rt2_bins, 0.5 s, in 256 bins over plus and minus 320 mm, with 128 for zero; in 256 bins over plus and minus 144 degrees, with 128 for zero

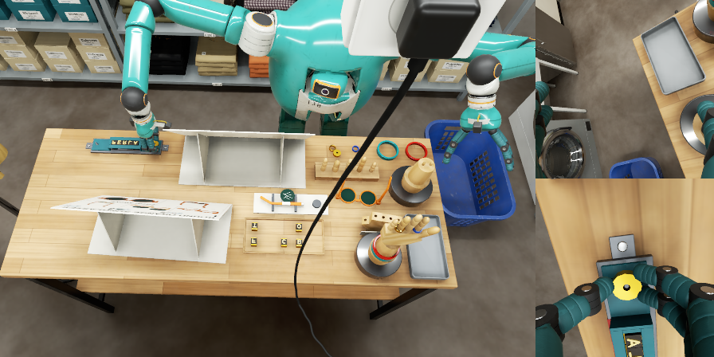R 254 -581 913, 0 1 -100, 100 -8 0, 18, tips 0 -18 145, 12 16 146, -12 18 147. L 453 346 1170, 63 16 -76, -34 -82 -46, 126, tips 0 75 145, 12 -74 147, -12 -74 147. Base. Camera 961 -209 2066, -45 1 -89, -1 100 1

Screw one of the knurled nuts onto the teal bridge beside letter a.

0 129 128 128 128 128 75 248 128 128 128 128 128 128 128 128 128 128 128 128 128 128 128 0 128 128 128 128 128 128 128 128 128 128 128 128
